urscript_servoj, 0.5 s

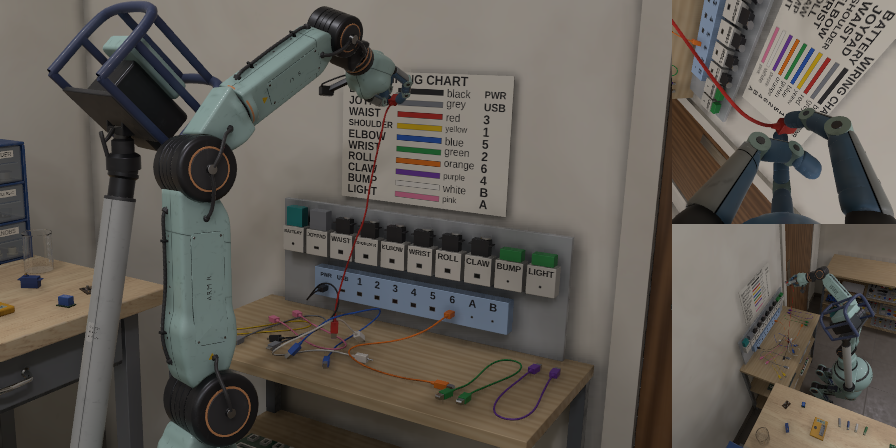R joints 22 -19 65 24 63 -17, 475 -53 545, 87 0 -50, 50 -1 87, 21, tips 0 28 101, 13 2 142, -13 3 142. Torso joints 48. Base. Camera -942 -800 652, 83 51 -22, 53 -85 1
servoj([0.3886, -0.3265, 1.1357, 0.4176, 1.1031, -0.3045])
rq_move(218)
set_thumb([0.000, 0.028, 0.101])
set_index([0.013, 0.002, 0.142])
set_middle([-0.013, 0.003, 0.142])
set_torso([0.048])
set_base([0.000, 0.000, 0.0000])

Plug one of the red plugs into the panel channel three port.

rq_move(245)
set_index([-0.005, 0.001, 0.132])
set_middle([0.005, 0.001, 0.133])
set_base([0.000, 0.000, -0.0002])
